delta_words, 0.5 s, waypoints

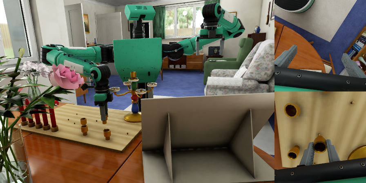R -171 344 853, 0 100 0, 10 0 99, 29. L 380 83 1042, 0 100 0, 99 0 -10, 110. Base. Camera 427, -1 26 97, 100 5 0

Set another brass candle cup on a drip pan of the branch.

R right 17 up 128 away 39 ccw 32 close 12 L right 0 B500500500
